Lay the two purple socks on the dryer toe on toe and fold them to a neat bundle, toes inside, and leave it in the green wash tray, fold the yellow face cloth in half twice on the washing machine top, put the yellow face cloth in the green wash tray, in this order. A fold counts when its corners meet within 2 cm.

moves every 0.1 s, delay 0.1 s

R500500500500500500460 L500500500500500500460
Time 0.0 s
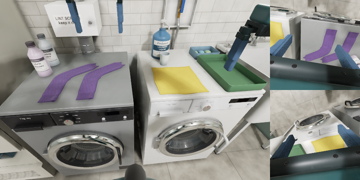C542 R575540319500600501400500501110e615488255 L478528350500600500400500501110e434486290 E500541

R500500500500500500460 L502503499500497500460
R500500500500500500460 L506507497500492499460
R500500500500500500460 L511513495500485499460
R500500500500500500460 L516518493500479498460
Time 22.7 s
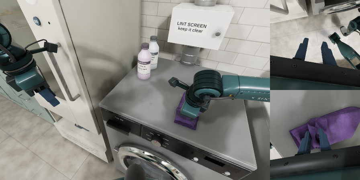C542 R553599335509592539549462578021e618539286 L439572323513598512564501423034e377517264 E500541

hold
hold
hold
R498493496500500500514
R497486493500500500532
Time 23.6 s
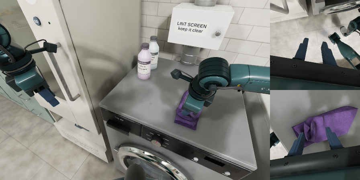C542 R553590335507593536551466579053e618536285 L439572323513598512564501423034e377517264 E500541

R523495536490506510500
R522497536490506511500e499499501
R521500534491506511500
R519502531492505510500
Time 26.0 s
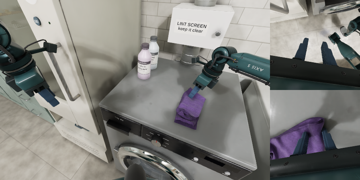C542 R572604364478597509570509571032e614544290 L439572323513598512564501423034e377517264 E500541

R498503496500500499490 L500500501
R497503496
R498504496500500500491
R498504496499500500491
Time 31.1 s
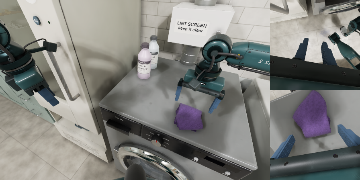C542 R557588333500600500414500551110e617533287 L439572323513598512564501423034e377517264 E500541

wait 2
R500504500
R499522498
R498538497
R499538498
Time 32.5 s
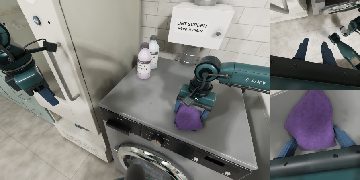C542 R557603332500600500414500550087e617540287 L439572323513598512564501423034e377517264 E500541

R500501500500500500490
R500502500500500500490
R500502500500500500490
R500502500500500500490
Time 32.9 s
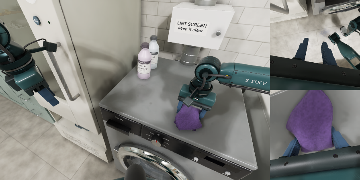C542 R557604332500600500414500550069e617540287 L439572323513598512564501423034e377517264 E500541

R500501500500500500490
R500501500500500500490
R500502500500500500490
R500501500500500500490
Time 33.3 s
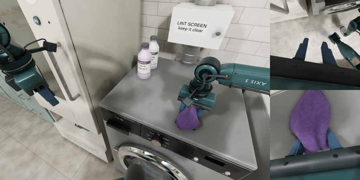C542 R557604332500600500414500550050e617540287 L439572323513598512564501423034e377517264 E500541

R500501500500500500490
R500501500500500500490
R500502500500500500490
R500502500500500500490
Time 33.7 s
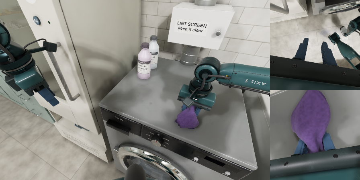C542 R557604332500600500414500550032e617540287 L439572323513598512564501423034e377517264 E500541

R500502500500500500490
R500502500500500500490
R500502500500500500490
R500498500500500500490
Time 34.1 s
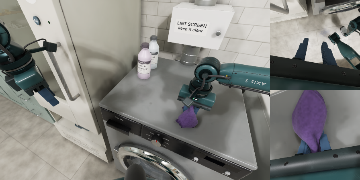C542 R557604333500600501414500550021e617540287 L439572323513598512564501423034e377517264 E500541

R500492500500500500490
R500483500500500500490
R500472500500500500491
R500464500
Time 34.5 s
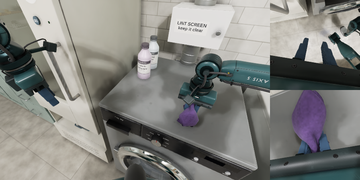C542 R557600332500600500414500550019e617539287 L439572323513598512564501423034e377517264 E500541

R500460500
R500461500
R500470500
R499479500
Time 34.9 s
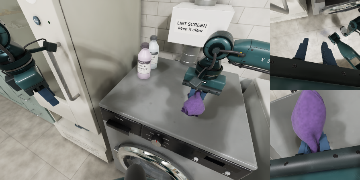C542 R557584332500600501414500550019e617533287 L439572323513598512564501423034e377517264 E500541

R500490500
R500496500
hold
hold
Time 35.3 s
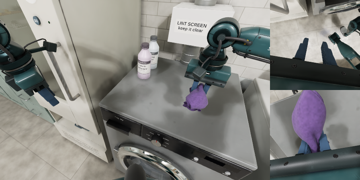C542 R557578332500600500414500550019e617531287 L439572323513598512564501423034e377517264 E500541

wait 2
B498497498
B495492495
B492486491
B489481488
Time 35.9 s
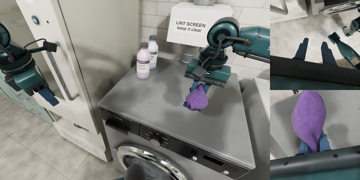C542 R557578332500600500414500550019e617531287 L439572323513598512564500423034e378517264 E500541

B487477486
B485473484
B482470481
B480468479
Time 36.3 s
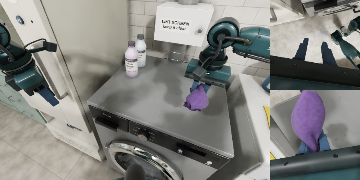C542 R557578332500600500414500550019e617531287 L439572323513598512564501423034e377517264 E500541

B480466478
B479464478
B478463477
B479464477
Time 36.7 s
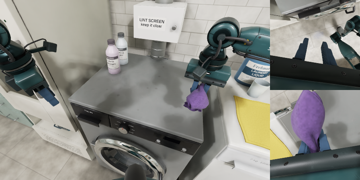C542 R557578332500600500413500550019e617531287 L439572323513598512564501423034e377517264 E500541

R500500500500501500500 B480466478
B481467479
B482470481
B483472483
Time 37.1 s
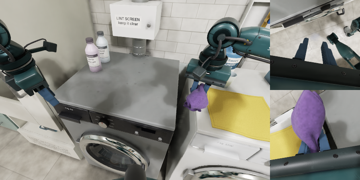C542 R557578333500600500414500550019e616531287 L439572323513598512564501423034e377517264 E500541

B486476485
B488480487
B491485490
B494490493
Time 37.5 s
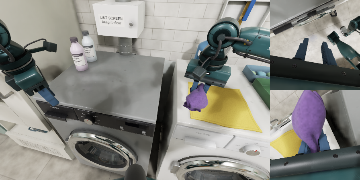C541 R557578333500600500414500550019e618531286 L439571323513598512564501423034e378517264 E500541

B497495497
B500497498
B502495497
R500500500 B503489494
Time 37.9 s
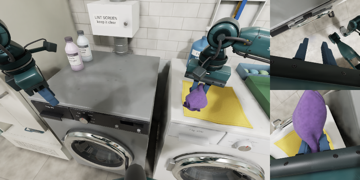C542 R557578333500600500414500550019e617531287 L439572323513598512564501423034e377517264 E500541

B504483490
B504478487
B505473484
B506470483
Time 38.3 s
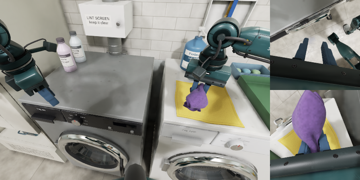C542 R557578332500600500414500550019e618531287 L439572323513598512564501423034e379517265 E500541

B507467481
B507465480
B508464479
B508464478
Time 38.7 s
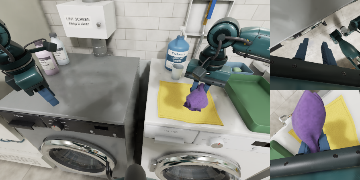C542 R557578332500600500414500550019e617531287 L439572323513598512564501423034e377517264 E500541

B507465478
B507467480
B506469482
B506472484
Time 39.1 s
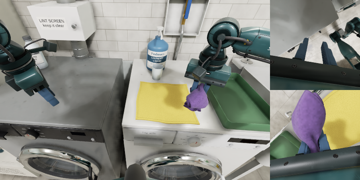C542 R557578332500600500414500550019e616531287 L439572323513598512564501423034e377517264 E500541

B505476486
B504482489
B503486492
B502492495
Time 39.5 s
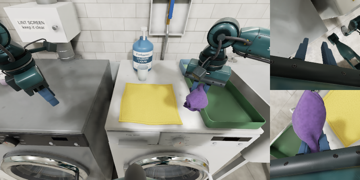C542 R557578332500600500414500550019e616531287 L439572323513598512564501423034e377517264 E500541

hold
hold
hold
hold
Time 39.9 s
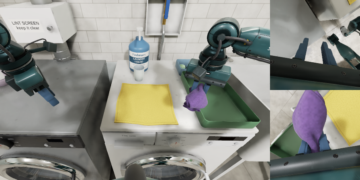C542 R557578332500600500414500550019e617531287 L439572323513598512564501423034e377517264 E500541

hold
E495500
E475498
E448496
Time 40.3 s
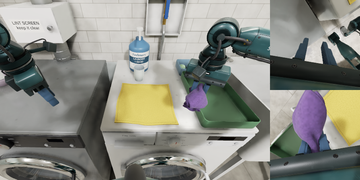C542 R557578332500600500414500550019e616531287 L439572323513598512564501423034e377517264 E500541

E427494
E427494
E448496
hold
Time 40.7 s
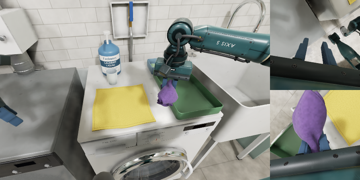C540 R529579342500600500404500527019e598531314 L417572303510598515582501442034e372517231 E485539

hold
hold
hold
hold
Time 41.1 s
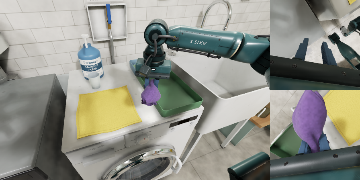C540 R518579344500600500402500517019e589531322 L410572294508598516587501450034e373518218 E480539

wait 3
R506500510501499500500
R512499522502498500500
R519499535502497500500
R523499544504495500500
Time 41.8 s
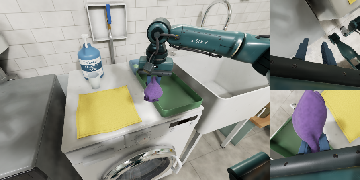C540 R520579349500600502401500515019e590532322 L410572294508598516587501450034e373518218 E480539

R524499549505493500500
R522499551505492499500
R519500552506492499500
R517502552507491500500
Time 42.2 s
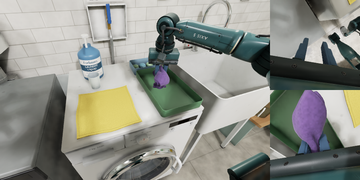C540 R531578372500600508400500504019e591533322 L410572294508598516587501450034e373518218 E480539

R513510547507490501500
R509519540506491500500
R505527534506492500500
R502532530505493501500
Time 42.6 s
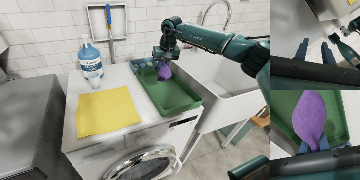C540 R537584391498599516400500491019e586535324 L410572294508598516587501450034e373518218 E480539

R498529524503495501500
R495524519502497500500
R493520516502498500500
R494519514
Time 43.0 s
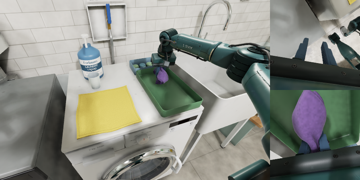C540 R536596401497598520401500485019e580540327 L410572294508598516587501450034e373518218 E480539

R495516511501499500500
R496511507501498500540
R498505503500499500540
R499501501500500500540
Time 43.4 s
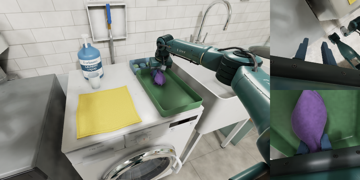C540 R534602405496598520401500483024e574543328 L410572294508598516587501450034e373518218 E480539

R499499500500500500540
R500499500500500500540
R500500500500500500540
R500500500500500500538
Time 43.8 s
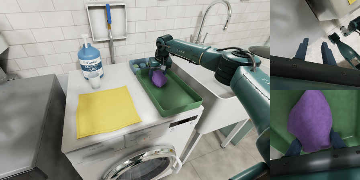C540 R534602405496598520401500483067e573543329 L410572294508598516587501450034e373518218 E480539

hold
hold
hold
hold
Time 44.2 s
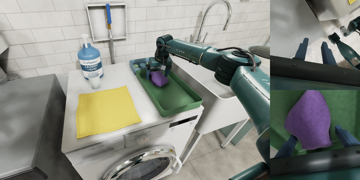C540 R534602405496598520401500483100e573543329 L410572294508598516587501450034e373518218 E480539

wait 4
R501500501
hold
R500500500
hold
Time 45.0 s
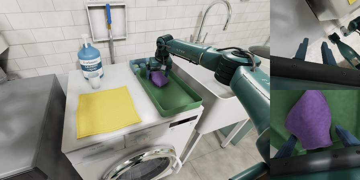C540 R534602405496598520401500483100e573543329 L410572294508598516587501450034e373518218 E480539

R500499500 L500500500500500500494
R500495500 L501500502
R500489499 L502501505
R501477498 L504503513501500499500
R501466496 L507505521
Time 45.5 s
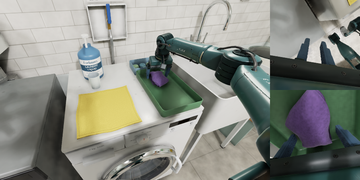C540 R534600405496598520401500483100e574542329 L411572295508598516587501450028e373517219 E480539

R501464495 L510507530502501498500
R501469494500501500460 L512508536503501497500
R499482495498505499460 L511508534
R495493496496511499460 L509507529502500498500
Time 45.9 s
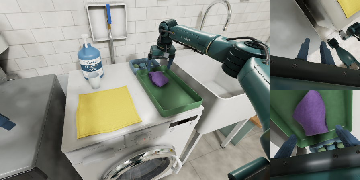C540 R535585403496598521401500484099e576536328 L415575308511598518586499450028e375515230 E480539

R490499496494519499460 L508506527502501498500
R486499495493526499460 L508505526502501498500e508498521
R482499494492532500461 L509505526502500498500e509498521
R481499493491534502500 L508506524502500498500e508501519
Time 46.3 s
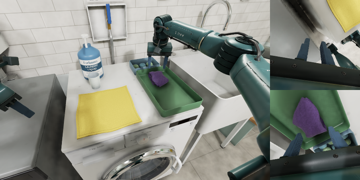C540 R531583401502599513401501511063e568534330 L419578320514597520586498449028e379515241 E480539

R479499493490536503500 L508506524502501498500
R478499493490536504500 L508505525502501498500
R478499493491535505500 L508505526502500498500
R479500494493535506500 L509506527502500498500
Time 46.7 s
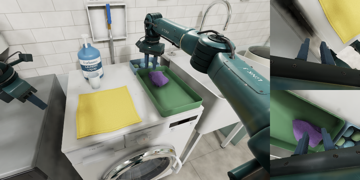C540 R522583398500600497420502560033e551534331 L423581331518596522585496448028e383516250 E480539

R480501494494536507500 L509505527502500498500
R481502494494537508500 L509505528502500498500
R482502495495538509500 L509504527503501498500
R482503495496539510500 L509504527503501498500
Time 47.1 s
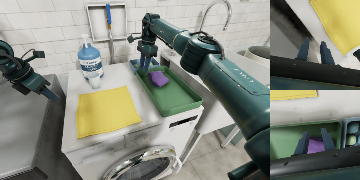C540 R513583395486599490463504593033e547535330 L426583343521595524585495448028e388519260 E480539

R481504495498539511500e543510499 L510505529502500498500
R479506494499538511500e540509498 L511507532502500498500
R475511492500531509500 L511512536502500498500
R472516490500521507500 L511516538
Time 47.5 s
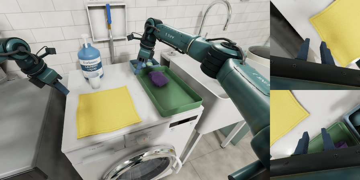C540 R506584394470595499512505599033e564539330 L430585354524593526585494447028e395523270 E480539

R474522491500511504500 L510523532
R479527492 L508527524501500500500
R484523494 L505523516
R489517496 L503516510
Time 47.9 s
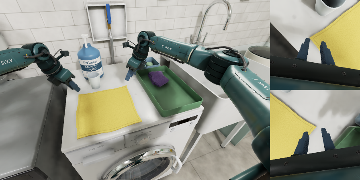C540 R493594389463592508538507592033e566544330 L435595369526593527584493447028e408533281 E480539

R495508498 L501508505
hold
hold
R500500500 L500500500
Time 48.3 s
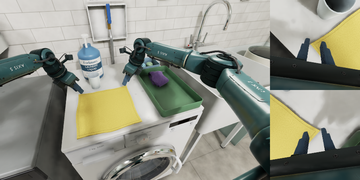C540 R490598388463592508537507592033e564546330 L436599372526593528584493447028e411536283 E480539

R500502500 L500501500
R496508500 L500508498
R493514499 L499515496
R494516499 L499516498
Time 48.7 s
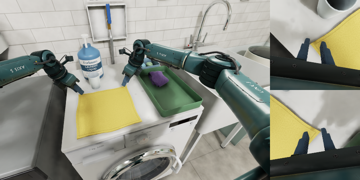C540 R490600388462592508537507593033e563547330 L436600372525593528584493447028e411537283 E480539

R498515500 L500514500
R499510501 L501510501
R499506500500500499490 L501508500500501500493
R499506498 L502507499
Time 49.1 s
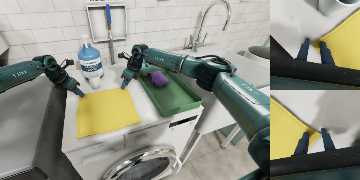C540 R488605389462592509537506593031e561549331 L436604372526592529584493447028e411540283 E480539

R499505496499500500490 L502506498499500501488
R499505495499500500490 L501506497
R499505496499500499492 L501506498500500501493
R499505495499500499494 L502505497500500501493
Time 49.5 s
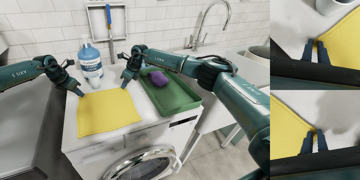C540 R487604387462592509537507593009e562549330 L437604371526592529584493447010e410539283 E480539

R499505495 L501505497
L502506497
hold
R500506499
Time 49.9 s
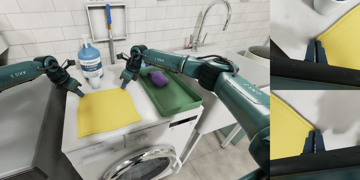C540 R487604385462592509537507592005e563549330 L438604370525592530584494447005e409538282 E480539

hold
R501504498500500499497 L500504498498501500497
R502499494500498499500 L502499494499502501500
R504491489501496498500 L504491489500504502500
R507482481504490496500 L507481481501510505500
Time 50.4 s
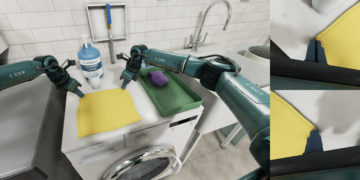C540 R487604383463592508536506593000e564549330 L439603368525593528583494445003e408537281 E480539

R510475474507484494500 L511475475502516508500
R511478471508481494500 L512477473503519510500
R507489482505488496500 L507488483502512507500
R502498495502496499500
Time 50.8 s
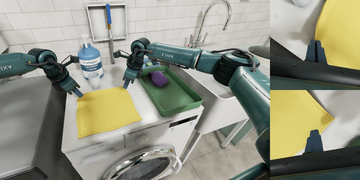C540 R491594373468594511514494599000e573544329 L443594358520594527569506428003e402528276 E480539

hold
L500501500500501500500
hold
L500500500
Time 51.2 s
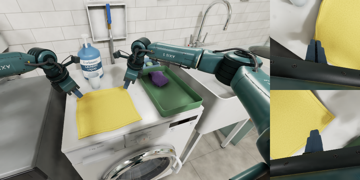C540 R491594373468594511513493599000e574543328 L443594357520594527568507427003e402526275 E480539

R500500500500500500536
R499499502499501500500
R498497505499503501500
R496496509498504501500
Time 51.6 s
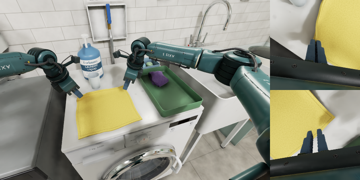C540 R491594373468594510514494599017e573543329 L443594357520594527568507427003e401526275 E480539

R495496511497505502500
R495497512497506502500
R495499512497507502500
R493504517497509502500
